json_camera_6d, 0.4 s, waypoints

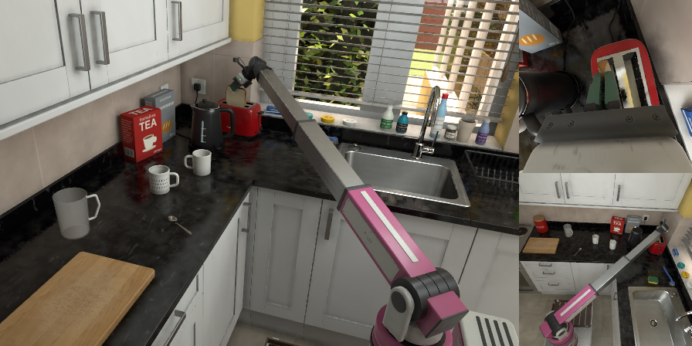R -131 -443 2148, -66 46 59, 46 -37 81, 4. Camera 822, 6 -89 -45
{"arm": {"position": [-0.131, -0.443, 2.148], "rotation": [-0.592, -0.805, -0.033, 0.457, -0.370, 0.809], "gripper": 0.004}}

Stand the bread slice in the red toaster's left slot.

{"arm": {"position": [-0.135, -0.411, 2.164], "rotation": [-0.593, -0.805, -0.034, 0.457, -0.370, 0.809], "gripper": 0.006}}
